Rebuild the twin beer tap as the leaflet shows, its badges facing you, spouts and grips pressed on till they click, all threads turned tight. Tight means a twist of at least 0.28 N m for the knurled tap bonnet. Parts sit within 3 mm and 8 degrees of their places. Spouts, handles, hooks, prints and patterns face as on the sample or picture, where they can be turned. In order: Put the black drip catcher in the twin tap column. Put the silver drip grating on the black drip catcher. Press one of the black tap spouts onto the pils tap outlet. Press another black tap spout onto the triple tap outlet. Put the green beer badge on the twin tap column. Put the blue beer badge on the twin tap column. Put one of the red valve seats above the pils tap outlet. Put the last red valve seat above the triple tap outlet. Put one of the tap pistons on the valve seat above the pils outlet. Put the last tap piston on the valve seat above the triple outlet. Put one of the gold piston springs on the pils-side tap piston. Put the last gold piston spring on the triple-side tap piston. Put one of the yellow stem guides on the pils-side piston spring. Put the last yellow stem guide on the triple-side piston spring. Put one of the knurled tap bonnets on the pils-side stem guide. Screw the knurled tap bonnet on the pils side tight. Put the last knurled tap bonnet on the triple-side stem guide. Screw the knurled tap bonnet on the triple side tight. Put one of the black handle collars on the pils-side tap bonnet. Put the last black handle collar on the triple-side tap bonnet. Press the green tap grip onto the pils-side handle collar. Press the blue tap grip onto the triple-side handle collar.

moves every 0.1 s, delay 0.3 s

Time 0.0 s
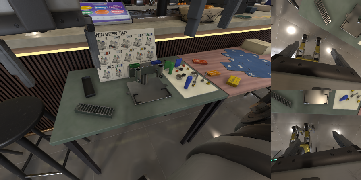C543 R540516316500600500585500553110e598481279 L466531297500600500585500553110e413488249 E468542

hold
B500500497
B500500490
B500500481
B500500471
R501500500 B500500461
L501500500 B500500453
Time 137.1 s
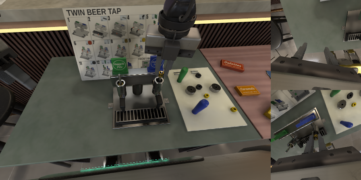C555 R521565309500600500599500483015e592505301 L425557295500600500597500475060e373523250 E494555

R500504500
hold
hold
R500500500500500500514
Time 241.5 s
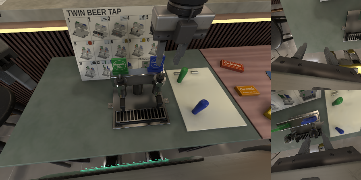C555 R527551315500600500600500505040e597505298 L425558296500600500597500475060e373523250 E494555

R540524533500509499500e518516489
R538529531500508500500e514515491
R534534528501507500500e511515493
R526539522501506500500
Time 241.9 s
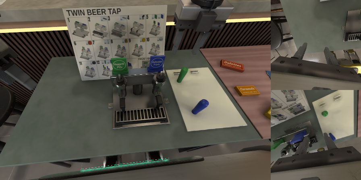C555 R544557328500600500600500492053e606510293 L425557295500600500597500475060e373523250 E494555

R517543514
R509538508500502499500
R504527503
R500515501
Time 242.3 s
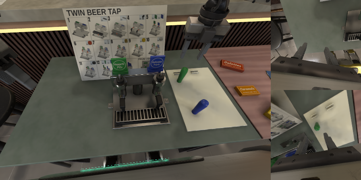C555 R555574338499600500599500484053e610518290 L425557295500600500597500475060e373523250 E494555

hold
hold
R500499500
hold
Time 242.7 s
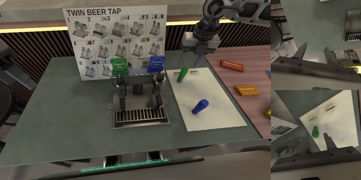C555 R556582339500600500599500483053e610521291 L425557295500600500597500475060e373523250 E494555

hold
R500506500
R500513500
R500518499
R500519499
R499518500
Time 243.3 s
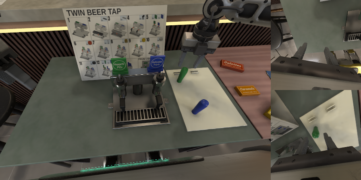C555 R556583339500600500599500483053e610521291 L425557295500600500597500475060e373523250 E494555

R500515500
R500508500
R500503500
hold
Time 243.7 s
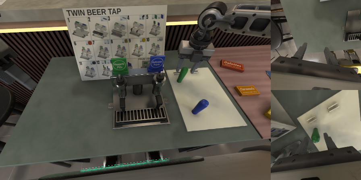C555 R556591339500600500599500483053e609524292 L425557295500600500597500475060e373523250 E494555

R500500500500500500473
hold
hold
hold
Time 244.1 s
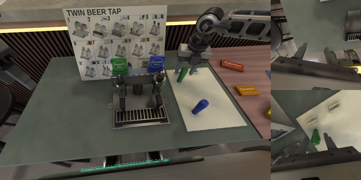C555 R556592339500600500599500483053e609525292 L425557295500600500597500475060e373523250 E494555

R500498500
R500493500
R500485500
R500472500
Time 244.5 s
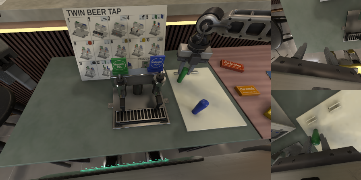C555 R556592338501600500599499483029e609524292 L425557295500600500597500475060e373523250 E494555

R499460500
R499450500e500479497
R497447499
R493446497
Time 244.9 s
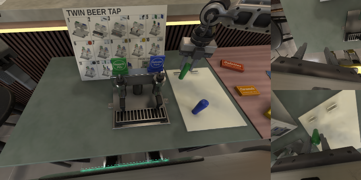C555 R556581339500600500599500483029e610521291 L425557295500600500597500475060e373523250 E494555

R488447494
R481450491
R474454488
R466461484e481477509
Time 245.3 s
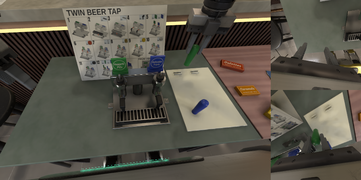C555 R553558337500600500599500483029e608512291 L425557295500600500597500475060e373523250 E494555

R460469481e478477510
R456477479e475480511
R453484477e472483512
R451490476e469485513
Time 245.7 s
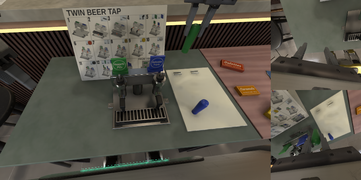C555 R540541331500600500599500483029e600503295 L425557296500600500597500475060e373523250 E494555

R450494477e467486512
R450497477e464486511
R451498476e462487509
R450497476e459487507
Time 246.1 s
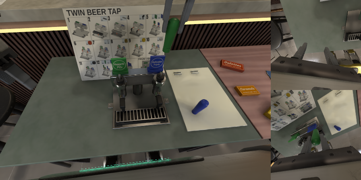C555 R519536321501600500599499483029e586496301 L425557296500600500597500475060e373523250 E494555

R451498477
R457506480
R466514484
R481517491
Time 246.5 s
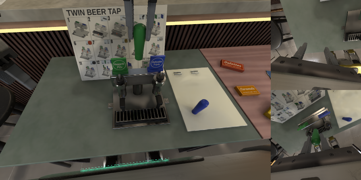C555 R498535311501600500599499483029e569490304 L425557295500600500597500475060e373523250 E494555

R493514496
R499508499
R500503500
hold
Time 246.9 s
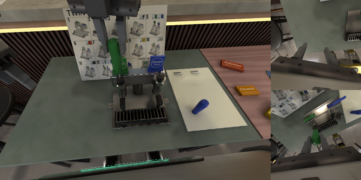C555 R488541306501600500599499483029e560491306 L425557295500600500597500475060e373523250 E494555

hold
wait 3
R501504500500500500490
R501508500500500500490
R501510501500500500490
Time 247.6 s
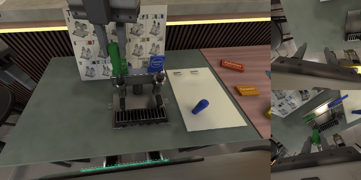C555 R488542306500600500599500483029e560492306 L425557295500600500597500475060e373523250 E494555

R500510501
R500511500
R500513499
R500512500e501502501
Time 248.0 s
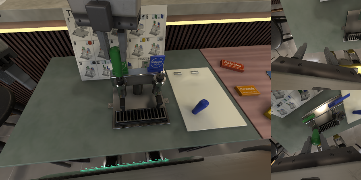C555 R489546307500600500599500483028e560494307 L425557295500600500597500475060e373523250 E494555

R500510500
R500513500
R500516501
hold
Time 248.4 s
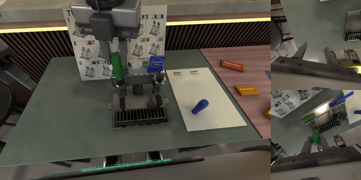C555 R488549307500600500599500483028e560494307 L425557296500600500597500475060e373523250 E494555

hold
hold
hold
hold
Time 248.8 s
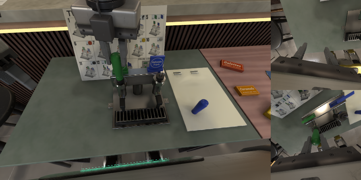C555 R488549307500600501599500483028e561494308 L425558296500600500597500475060e373523250 E494555

R501509500
R501504500
R501500500
R500498500
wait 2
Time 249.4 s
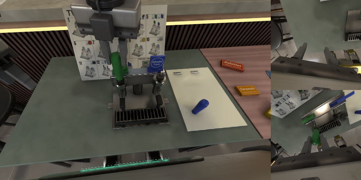C555 R488549306500600500599500483028e561494307 L425557295500600500597500475060e373523250 E494555

hold
hold
R501497500
hold
hold
R500498500500500499515
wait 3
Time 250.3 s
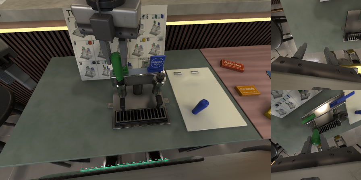C555 R488549306500600500599500483029e561494307 L425557295500600500597500475060e373523250 E494555

R500497499
R500491499
R501480500
R501467500
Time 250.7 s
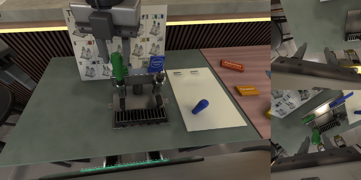C555 R488548307500600500599500483043e560494307 L425557295500600500597500475060e373523250 E494555

R511468498499500501500
R529484495498500501500e529496494
R543503495497500500500e543504495
R548516494497500500500e547513495
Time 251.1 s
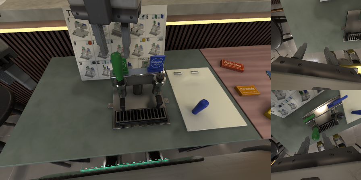C555 R489538306500600500599500483043e562490305 L425557295500600500597500475060e373523250 E494555

R548524493496500500500e549520494
R548526493496500500500e549522490
R548526493497500500510e548522486
R548526494497500500500e547523481
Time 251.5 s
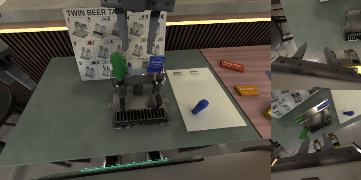C555 R507540304499600496599500483043e582495302 L425558295500600500597500475060e373523250 E494555

R548526494496500500500
R548525493496500500500
R548525493497500500500
R548526493497500500500
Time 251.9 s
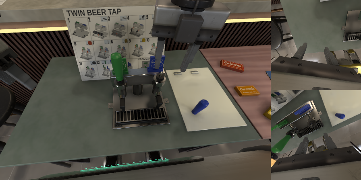C555 R527552301498600491599500483053e602505294 L425558295500600500597500475060e373523250 E494555

R548526493497500500500
R548526494497500500500
R539529495497500500500
R525535497
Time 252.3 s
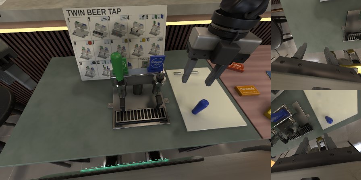C555 R548563298497599486599500483053e619517278 L425557295500600500597500475060e373523250 E494555

R512534499
R504525500
R500514500
hold
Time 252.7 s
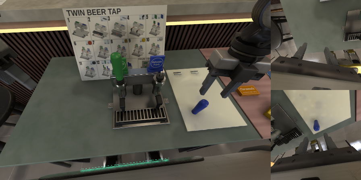C555 R562576296497598483599500483053e625524267 L425557295500600500597500475060e373523250 E494555

hold
R500500500
hold
hold
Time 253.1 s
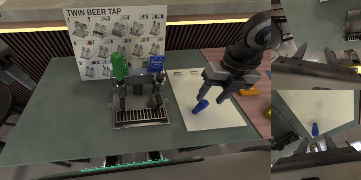C555 R563581296497599483599500483053e625525267 L425557295500600500597500475060e373523250 E494555

R500506500
R500513500
R500518500
R500519500e498500501
R500517500
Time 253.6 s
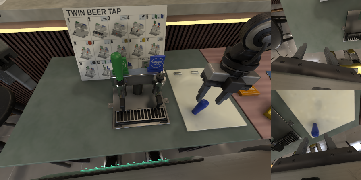C555 R563584296497599483599500483053e625526267 L425557295500600500597500475060e373523250 E494555

R500514500
R500509500
hold
hold
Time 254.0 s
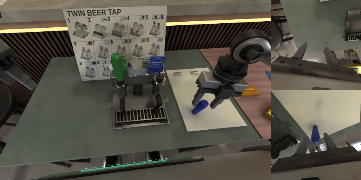C555 R563592296497599483599500483053e625527268 L425558296500600500597500475060e373523250 E494555

R500499500500500500473
hold
hold
hold
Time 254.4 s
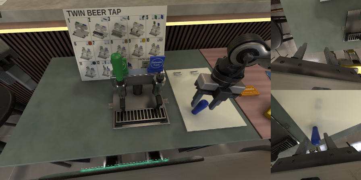C555 R563593296497599483599500483035e625527268 L425558295500600500597500475060e373523250 E494555

R500499500
R500493500500500500497
R500485500
R498471501
R494459502
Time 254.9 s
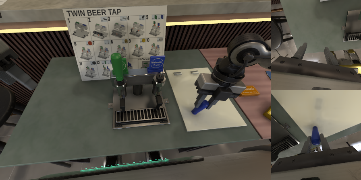C555 R563591296497599483599500483029e625527267 L425558295500600500597500475060e373523250 E494555

R488451504
R481450505
R473452508e482476530
R466457510e476473535
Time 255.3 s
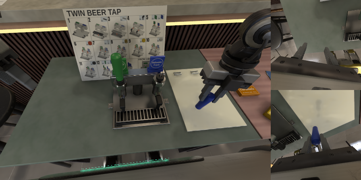C555 R560575297497599483599500483029e624523270 L425558296500600500597500475060e373523250 E494555

R461462512e470473537
R457466513e465474537
R455469514e461474534
R455470514e460475529
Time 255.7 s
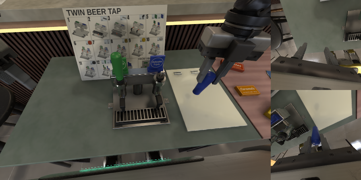C555 R546556301497599483599500483029e614512284 L425557295500600500597500475060e373523250 E494555

R457472513e460478524
R462477511e464483519
R475491507e477492512
R488503504e490499506
